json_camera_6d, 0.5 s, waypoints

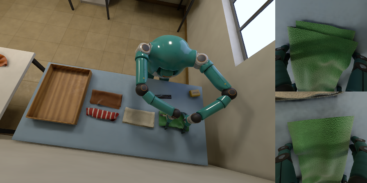R 251 247 1126, -10 37 92, 12 -92 38, 126, tips 0 -85 140, 12 84 141, -12 84 141. L 399 280 1132, -11 37 92, -13 91 -38, 126, tips 0 89 136, 12 -88 138, -12 -88 138. Base. Camera 1117, 10 -37 -92
{"right": {"position": [0.251, 0.247, 1.126], "rotation": [-0.987, -0.151, -0.048, 0.121, -0.917, 0.379], "gripper": 0.126, "thumb": [0.000, -0.085, 0.140], "index": [0.012, 0.084, 0.141], "middle": [-0.012, 0.084, 0.141]}, "left": {"position": [0.399, 0.280, 1.132], "rotation": [0.985, 0.164, 0.053, -0.132, 0.914, -0.383], "gripper": 0.126, "thumb": [0.000, 0.089, 0.136], "index": [0.012, -0.088, 0.138], "middle": [-0.012, -0.088, 0.138]}, "base": [0.000, 0.000, 0.000]}

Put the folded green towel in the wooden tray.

{"right": {"position": [0.250, 0.247, 1.128], "rotation": [-0.987, -0.151, -0.048, 0.122, -0.917, 0.379], "gripper": 0.126, "thumb": [0.000, -0.085, 0.140], "index": [0.012, 0.084, 0.140], "middle": [-0.012, 0.084, 0.140]}, "left": {"position": [0.399, 0.281, 1.132], "rotation": [0.985, 0.164, 0.052, -0.132, 0.914, -0.384], "gripper": 0.126, "thumb": [0.000, 0.089, 0.137], "index": [0.012, -0.088, 0.138], "middle": [-0.012, -0.088, 0.138]}, "base": [0.000, 0.000, 0.000]}
